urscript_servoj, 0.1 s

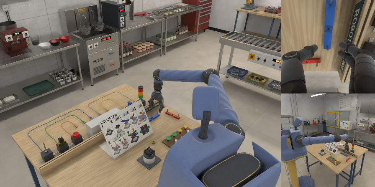R joints 101 38 -113 74 -73 11 113, 934 -375 92, 5 2 -100, 97 23 5, 65, tips 0 -45 177, 15 43 178, -15 43 178. Torso joints 730. Base. Camera -509 671 1372, 72 -44 -53, -53 -85 -1
servoj([1.7561, 0.6621, -1.9803, 1.2870, -1.2756, 0.1990, 1.9687])
rq_move(145)
set_thumb([0.000, -0.045, 0.177])
set_index([0.015, 0.043, 0.178])
set_middle([-0.015, 0.043, 0.178])
set_torso([0.730])
set_base([0.000, 0.000, 0.0000])

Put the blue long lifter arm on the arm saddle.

servoj([1.7487, 0.6594, -1.9890, 1.2845, -1.2608, 0.1912, 1.9921])
set_thumb([0.000, -0.044, 0.177])
set_torso([0.727])
set_base([0.000, 0.000, -0.0002])
